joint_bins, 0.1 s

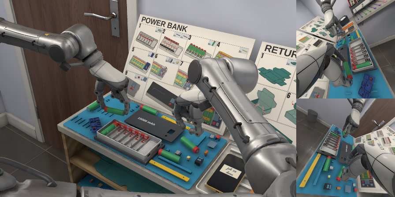R joints 58 53 -49 102 92 -65 -25, 651 -154 83, 0 0 -100, 21 98 0, 5, tips 17 36 122, 19 66 124, 7 47 80, -11 44 72. L joints 70 56 -73 113 82 -45 0, 618 90 69, 1 -1 -100, -34 94 -1, 40, tips 12 -12 134, 17 -88 135, 7 -48 68, -11 -47 60. Torso joints 650. Base. Camera 65 -489 604, 66 53 -53, 63 -78 0

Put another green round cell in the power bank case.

128 128 128 128 128 128 128 11 128 128 128 128 128 128 128 128 128 128 128 128 129 123 133 119 151 117 91 61 128 128 128 128 128 128 128 128 128 128 128 128 128 128 128 128
